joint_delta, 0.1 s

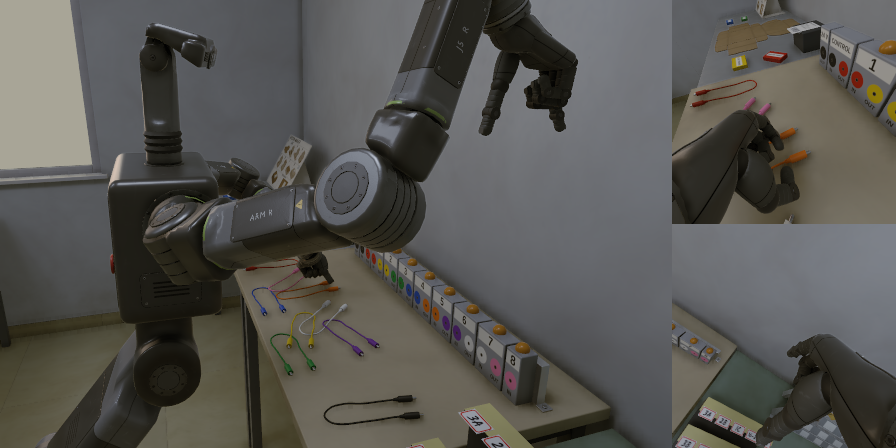R joints 120 52 -54 72 75 -115 15, 451 -404 571, 0 0 -100, 100 0 0, 72, tips 15 -12 123, 15 106 124, 6 44 74, -10 40 66, -21 39 60. L joints 73 56 -105 119 31 -100 173, 424 336 47, 46 1 -89, 2 -100 0, 12, tips 17 -27 106, 18 -66 108, 6 -44 75, -10 -40 66, -21 -39 60. Torso joints 313. Base. Camera -15 -982 652, 32 90 -30, 94 -33 1

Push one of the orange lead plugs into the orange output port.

R499501500501500500500499t500500500i500500500m500500501r500500501l500500500 L431497548474464500498499t500500500i500500500m500501499l500500500 B500500500
